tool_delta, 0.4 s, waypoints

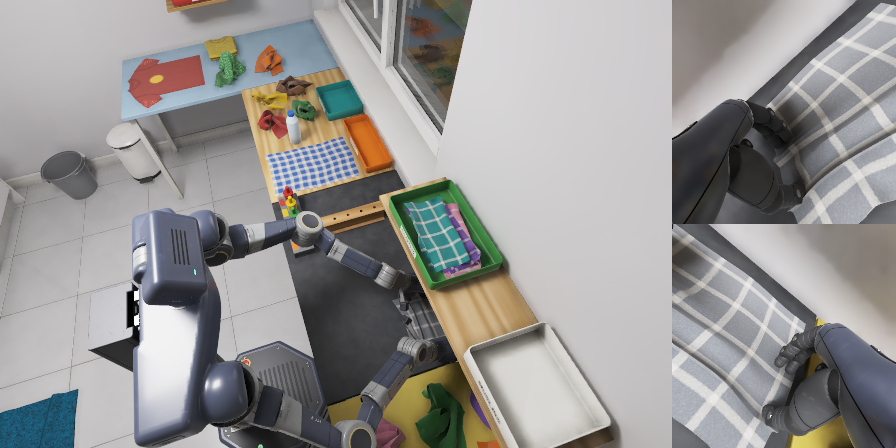R 267 1319 373, 5 100 2, 95 -5 31, 44, tips 15 16 125, 24 74 126, 6 74 126, -10 41 65, -22 39 59. L 223 1322 574, 5 100 1, -97 5 -22, 47, tips 15 -15 124, 24 -77 125, 6 -77 125, -10 -40 66, -21 -39 60. Base. Camera 1338, -5 82 57, 100 6 0

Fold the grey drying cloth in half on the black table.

R498516499503500500491t500508499i500495499m500495499r500500500l500500500 L500501502499500500505t501506500i500500500m500500500r500500500l500500500 B500501500
